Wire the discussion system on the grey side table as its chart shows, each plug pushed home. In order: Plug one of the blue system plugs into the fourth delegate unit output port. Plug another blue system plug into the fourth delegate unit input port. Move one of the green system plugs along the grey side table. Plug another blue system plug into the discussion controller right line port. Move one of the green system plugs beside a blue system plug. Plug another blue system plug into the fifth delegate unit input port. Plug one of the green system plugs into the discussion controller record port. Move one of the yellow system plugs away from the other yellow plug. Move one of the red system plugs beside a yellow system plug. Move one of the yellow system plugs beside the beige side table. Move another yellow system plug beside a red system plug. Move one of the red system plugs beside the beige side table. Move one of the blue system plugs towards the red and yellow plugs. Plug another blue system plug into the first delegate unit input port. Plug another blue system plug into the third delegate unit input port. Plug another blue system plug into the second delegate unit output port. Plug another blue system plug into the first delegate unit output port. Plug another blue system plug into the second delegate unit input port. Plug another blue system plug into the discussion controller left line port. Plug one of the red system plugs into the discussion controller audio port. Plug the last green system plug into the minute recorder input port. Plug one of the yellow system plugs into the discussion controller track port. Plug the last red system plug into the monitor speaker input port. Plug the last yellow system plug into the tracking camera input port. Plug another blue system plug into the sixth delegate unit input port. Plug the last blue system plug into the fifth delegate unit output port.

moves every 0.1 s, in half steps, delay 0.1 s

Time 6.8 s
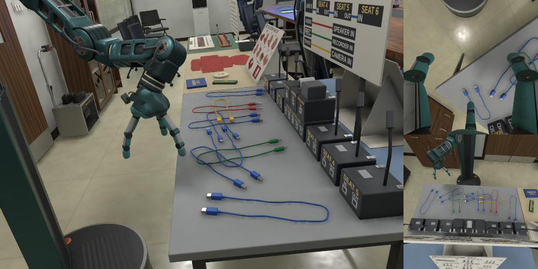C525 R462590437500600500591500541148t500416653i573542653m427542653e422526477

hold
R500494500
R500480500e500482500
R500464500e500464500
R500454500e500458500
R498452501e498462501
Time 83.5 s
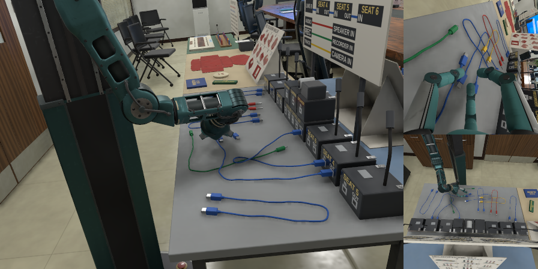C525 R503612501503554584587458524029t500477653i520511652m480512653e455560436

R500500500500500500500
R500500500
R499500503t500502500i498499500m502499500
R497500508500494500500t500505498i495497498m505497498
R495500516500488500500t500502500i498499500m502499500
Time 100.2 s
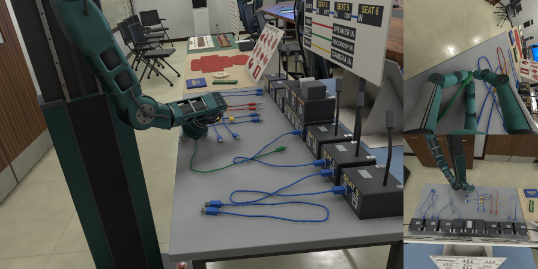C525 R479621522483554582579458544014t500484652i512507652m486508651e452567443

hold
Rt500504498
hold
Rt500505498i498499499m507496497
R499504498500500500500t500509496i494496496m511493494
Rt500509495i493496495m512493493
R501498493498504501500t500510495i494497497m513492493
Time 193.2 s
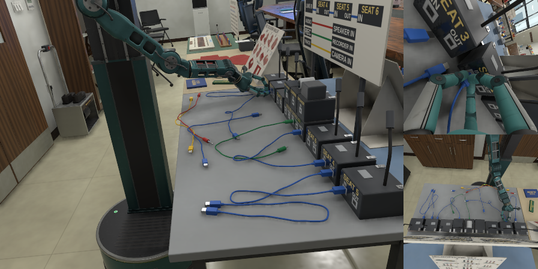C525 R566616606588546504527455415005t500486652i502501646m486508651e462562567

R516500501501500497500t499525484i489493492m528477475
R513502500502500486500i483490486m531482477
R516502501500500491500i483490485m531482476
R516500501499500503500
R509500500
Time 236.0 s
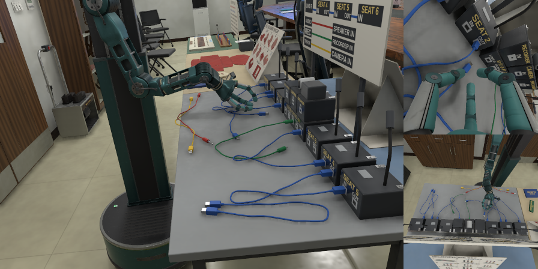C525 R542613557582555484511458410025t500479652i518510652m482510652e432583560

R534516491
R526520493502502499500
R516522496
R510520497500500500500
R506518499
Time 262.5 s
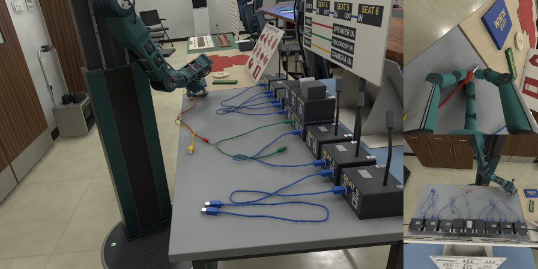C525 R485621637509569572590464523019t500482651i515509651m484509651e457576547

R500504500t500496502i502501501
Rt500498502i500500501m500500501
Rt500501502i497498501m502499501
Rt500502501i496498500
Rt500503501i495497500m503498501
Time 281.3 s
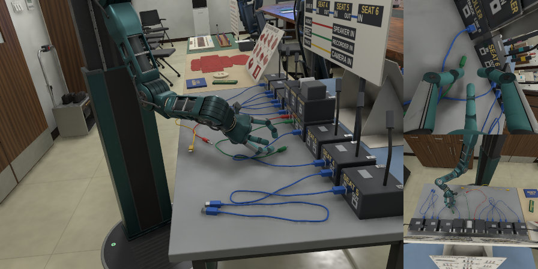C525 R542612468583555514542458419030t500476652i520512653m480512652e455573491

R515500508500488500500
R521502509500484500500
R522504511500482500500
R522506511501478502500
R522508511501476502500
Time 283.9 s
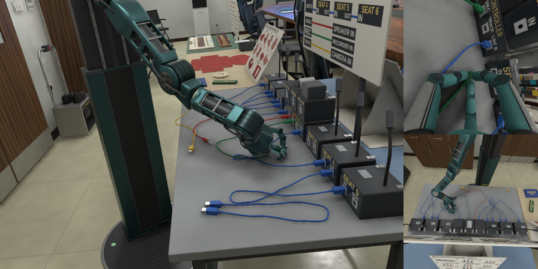C525 R553621474572554543568458440011t500484651i510506649m487508650e477556477

R502502499t500508497i492496496
R500500496500506500500m510494495
R498498492500510500500
R495496491500516500500t500508496m511494495
R494492488500520500500t500507497i499500500m509495496
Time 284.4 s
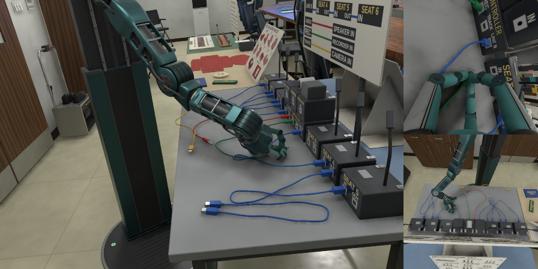C525 R553621473573555541566458438005t500485651i503502646m488507650e475558478

R489490483500524500500t500506498i501501502m507496497
R489488479500528500500t500505498
R487488475500532500500t500504498i503502502m505497497
R486488473501536497500t500503499i504502502m503498498
R484488470501538497500
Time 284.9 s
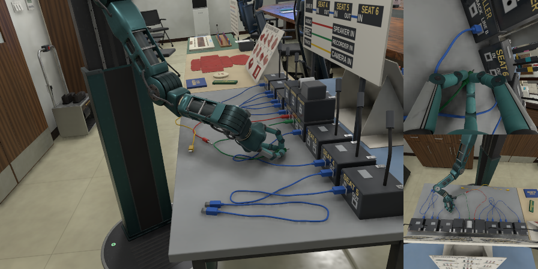C525 R551619468581555521549458424006t500485651i505503648m488507651e464567485

R483488468500538500500
R482488465500536500500m505497498
R481488463500536500500
R479490459500536500500
R474490455499538498500
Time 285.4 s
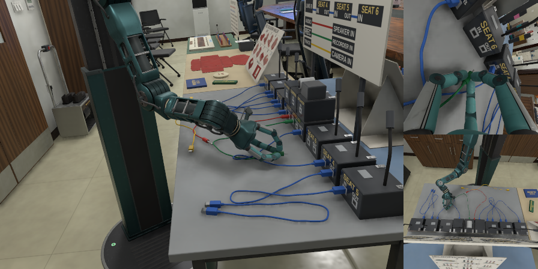C525 R546615458583555492519458411009t500484652i508504649m487507651e454573492

R471492452499538498500
R467492450500536500500
R460490449500536500500
R453490448500536500500
R444488448500538500500
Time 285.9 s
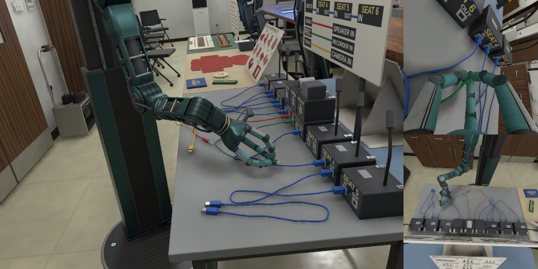C525 R537613443575555464487458410009t500484652i508504649m488507651e447576497

R433486449499538498500
R422484455500536500500
R417478458498534501500
R423464473498524501500t500506497i498499499m505497497
R433448492500512500500t500507497i496498498m507496497
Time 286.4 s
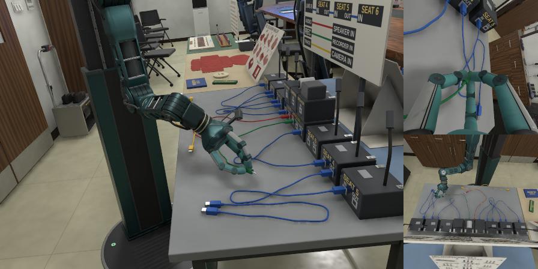C525 R517608429559555441458459419009t500484652i508504649m488507651e439578504

R457440513500496500500t500508497i495497498m508495496
R483440529498484501500t500508496i495497497m510494495
R499452532500480500500t500509496i496498498m511493494
R506466529500480500500t500509495i497498497m512493493
R507482517i497498498
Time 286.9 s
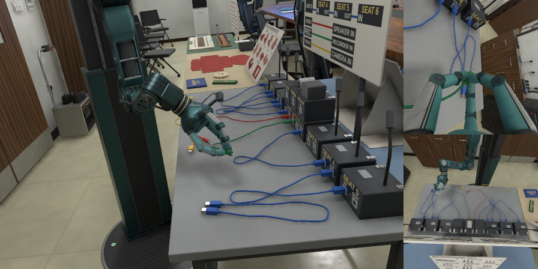C525 R507594433561555443461458418005t500486652i503502647m488507651e436578506

R504494507t500506497i501501501m508495496
R501500502500498500500
hold
Rm508495496
R503498501t500503499i504502502m504497498
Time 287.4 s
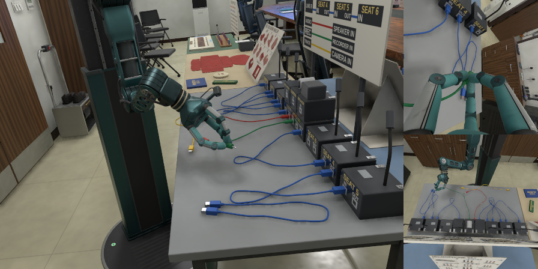C525 R508591435564555446466458416005t500485651i504502648m488507651e437578505

R508492511500494500500
R516486523500488500500
R530482532500482500500t500504498
R542480537500478500500
R553482545500474500500
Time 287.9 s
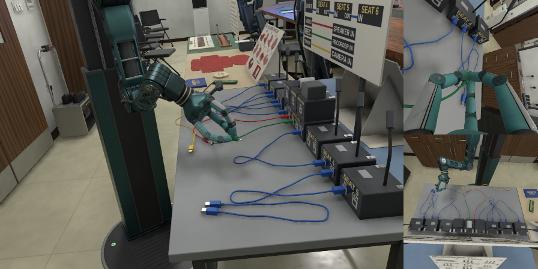C525 R513588441570555453475458413008t500485652i507504649m488507651e438578504

R562486554502472499500
R566488562502470499500
R565492572500470500500
R558498580500472500500t500505497i498499499m506497497
R550500587500474500500t500505498i499500500m505497498
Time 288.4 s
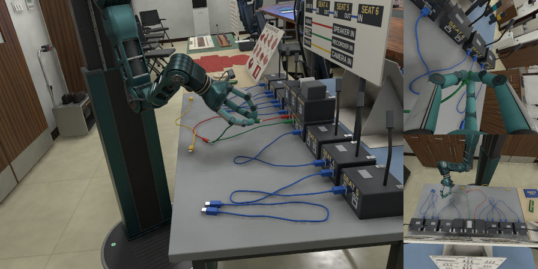C525 R530585458579555473498458409008t500485652i507504649m488507651e444577501

R544498588500476500500t500506498i498499499m506496497
R538498591502476499500t500507497i497498498m508495496
R535500592501478497500t500508496i496498497m510494494
R532502596500482500500t500508496i496498498m511494494
R528500598500484500500t500507497i499499500m509494495
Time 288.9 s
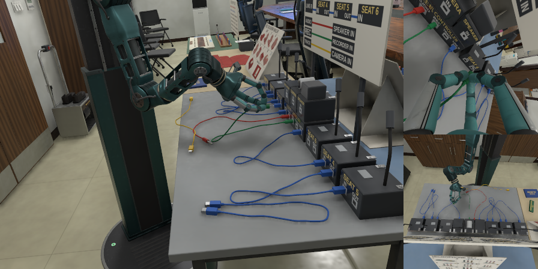C525 R541585484583555491517458411005t500486651i503502647m488507651e447577504

R526502597502484499500t500506497i501501501m508495496
R523506596502486499500
R521510597500488500500t500507497i500500499
R521514597500488500500t500508496i498499498m510494494
R522518594502490499500t500509495i497498498m511493493
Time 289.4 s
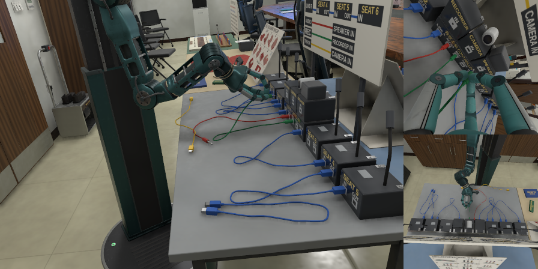C525 R548587512584555501528458414005t500486652i503502647m488507651e447577510

R527518590502492499500m512493493
R531520581
R536524565
R537526549500502500500t500509496
R535524533500504500500
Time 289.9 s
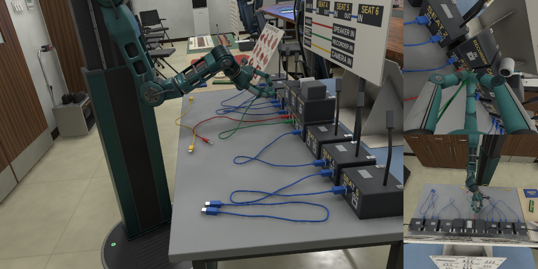C525 R557593534584554505532458415004t500486651i502501646m488507651e451577514

R528520524500504500500
R515512512
R504504503t500507497i499500500m510494495
Rt500506497i501501501m508496496
hold
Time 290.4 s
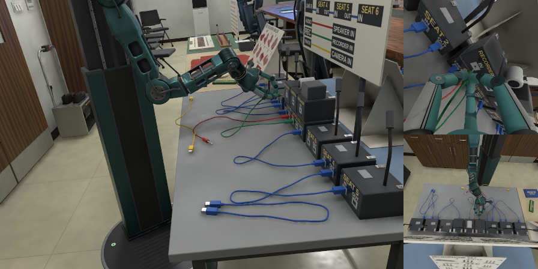C525 R562597538584555502530458414004t500485652i503501647m488507651e455576516

hold
Rt500504498i503502502m506497497
R504502498t500503499i504502503m504498498
R508506498501498497500i503502502
R509506500500496496500
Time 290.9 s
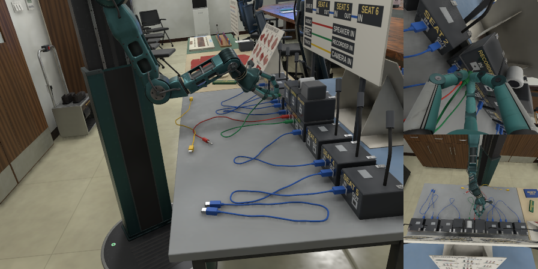C525 R562597538584554503530458414008t500485652i506503649m488507651e455575516

Rt500504498
hold
hold
R502500499501500502500
R502498499500500504500
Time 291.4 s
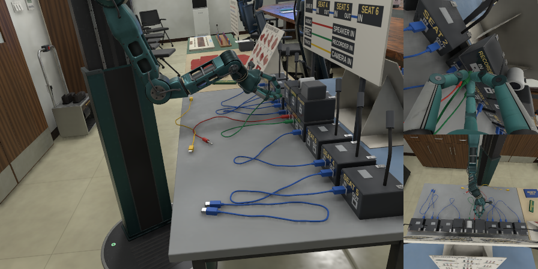C525 R563597538585553504531458415008t500485652i507504650m487507651e456575516

R503498501500500504500
R503500501
R504500500
R506498499
R509500500
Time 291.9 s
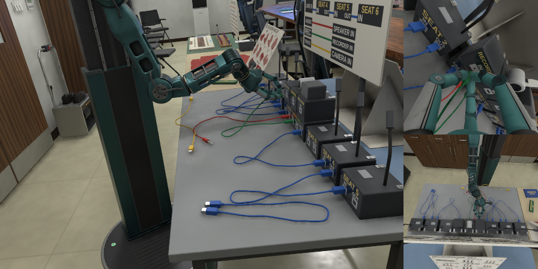C525 R564597538583555504532459415008t500485652i507504650m487507651e458575516

R509500500
hold
hold
hold
R502500499513500500500
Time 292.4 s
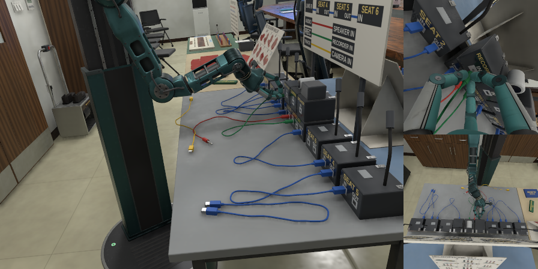C525 R565597538583555504532459415008t500485652i507504650m487507651e459574516

R503500496527500500500
R504500495528500501500i499500499m506497497
R504500495521500501500
R504500500497500499500t500505498i498499499m507496497
R503500505475500500500t500507497i497498498m508496495
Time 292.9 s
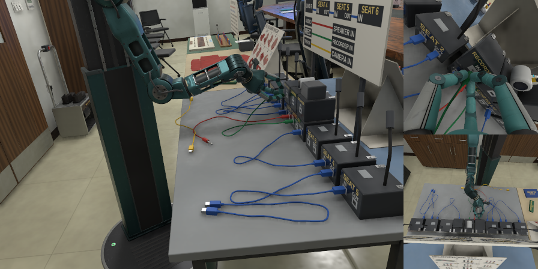C525 R566597537583554514532475409007t500485652i506503649m488507651e459575514

R502500508465500498500t500508497i496498498m510495495
R504500507463500499500t500509496i496498497m511494494
R503500505462500500500i496498498m512494494
R503498505468500499500
R503500501493500499500t500509495
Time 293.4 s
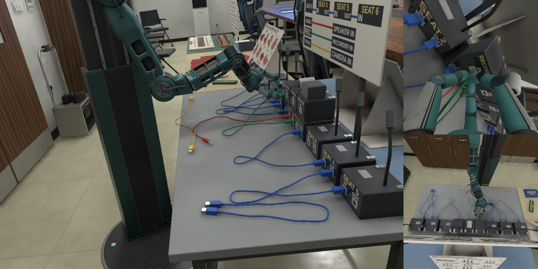C525 R566597538584555497532447421004t500486652i503502647m488507651e460574517

R504500495521500501500
R503500494534500500500
R503500494537500501500
R503502494535500502500
R503502494530500500500
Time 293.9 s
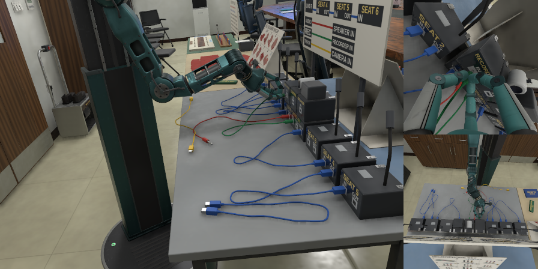C525 R566597538583555509532465412004t500486651i502501647m488507651e459574515

R504500498506500499500
R504500503486500498500
R503500505477500499500
R505500504477500499500
R504500503484500499500t500509496i498499499m512493493
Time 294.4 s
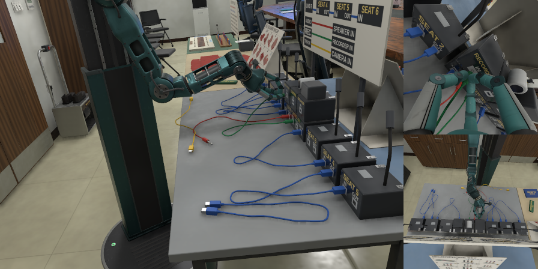C525 R566597538583555507532462413004t500486651i502501647m488507651e459574515

hold
hold
R504500503488500499500
R505500504477500499500
R505500506472500499500
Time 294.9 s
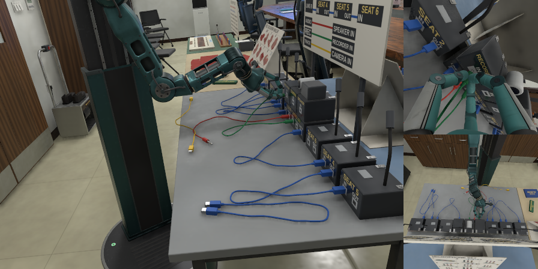C525 R566597538584555501532453417004t500486651i502501647m488507651e460574516

R505500504477500499500
R504502500498500501500
R504500495523500501500
R505500493534500500500
R505502493537500501500
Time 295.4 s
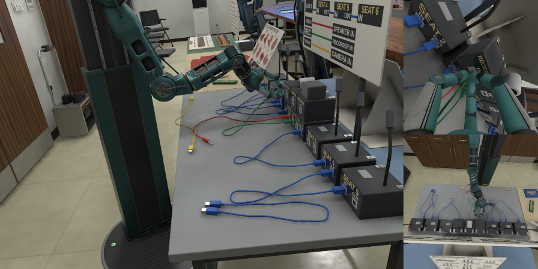C525 R566597538583555501532453417004t500486651i502501647m488507651e460574517

R504500495537500501500
R504502495532500501500
R502502499506500499500
R502500504478500498500
R501500506465500498500
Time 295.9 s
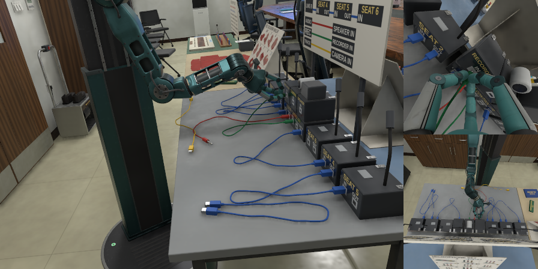C525 R566597537583554512532470410004t500486651i502501647m488507651e460574514

R501500506463500499500t499508497i499501500m511493494
R501500506464502501500t499507497i501501501m509494495
R503500505470502500500t499506497i502502501m508495495
R503498501493500499500t499507496i500501500m509494494
R503498496516500501500t499506497m509494495
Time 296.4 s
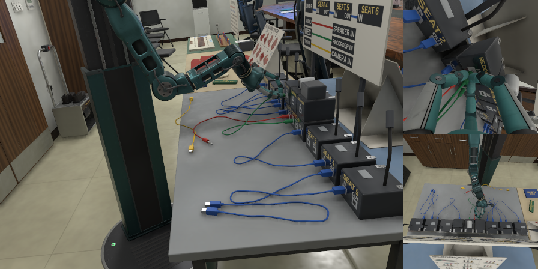C525 R567597539584554495531445423005t500486652i504502648m488507651e461574518

R502500495525500500500t499508496i498499498m510494494
R502500495522500500500t499507497i499500500m508495496
R501500497513500500500t499508496i498499499m509494495
Rt499507497i500500501m508495496
Rt500506498i502501501m507495497
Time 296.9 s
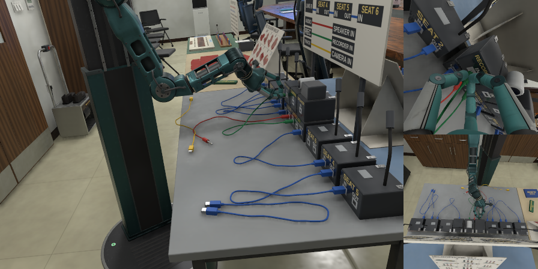C525 R567597538584555504531458415004t500485651i503502647m488507651e460574516

Rt500503499i505503503m504497498
R502500499t500504498i503502501m506496497
Rt500504498i501500500m505497497
Rt500502499i498499499m502499499
Rt500499500m499500500
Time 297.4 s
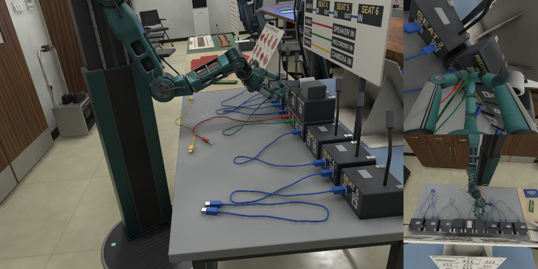C525 R567597538584555504531458415007t500485652i506503649m488507651e460574516

Ri500500499m499501500
Rt500498500i501501500m498501500
Rt500498500i503502500m498501500
Rt500497500m497502500
Ri507504502
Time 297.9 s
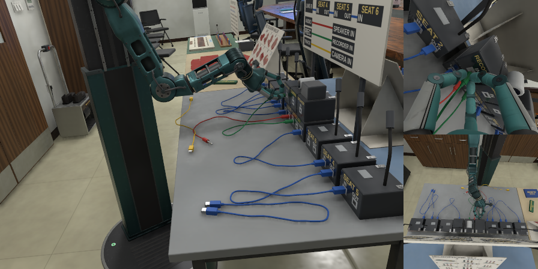C525 R567597538584555504531458415011t500482652i506504648m485508651e460574516

Ri508505503m498501501
Rt500499500i508505503m498501501
Ri506503503
hold
Ri502501501
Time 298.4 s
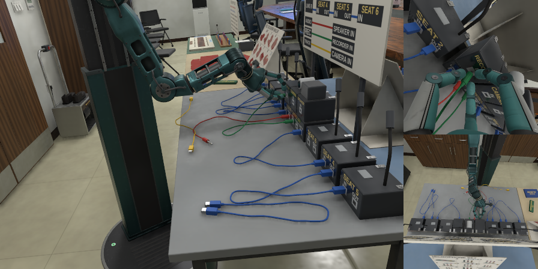C525 R567597538584555504531458415023t500480652i517510652m483510652e460574516

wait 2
R491504500
R481510499500502500500
R478510500
R480508501502502499500
R488506499
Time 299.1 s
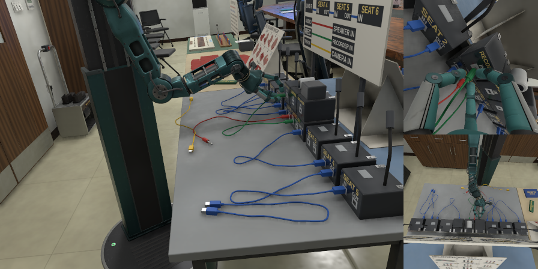C525 R564599538584555503531458415024t500480652i517510652m482510652e457575516

hold
hold
Rt500502500i498499500m502499500
Rt500504500i496498500m504498500
hold
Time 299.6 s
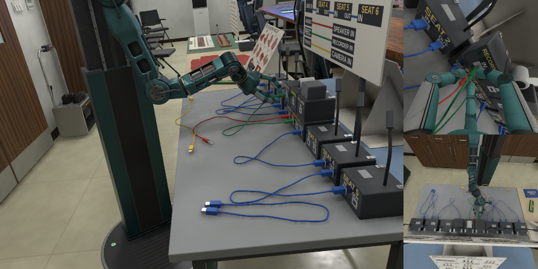C525 R562599538584555503530459414023t500480652i517510652m483510652e455576516

Rt500504500i496498500m504498500
Rt500504500i496498500m504498500
Rt500504500i496498500m504498500
Rt500504501i498499500m504498500
Rt500499500i498499499m501499499
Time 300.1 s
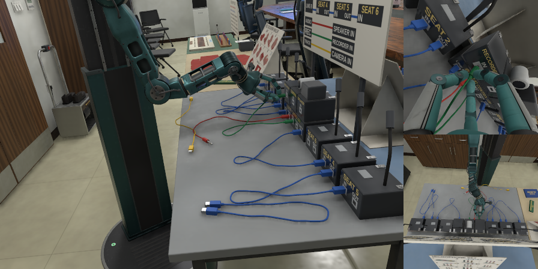C525 R562599538584554503530459414010t500487652i512507653m488507652e455576516

Rt500501499i495497498m503498498
Ri495497497
R502500499503500501500t500503499i494497498m504498499
R506498499514500502500
R511494499523500501500
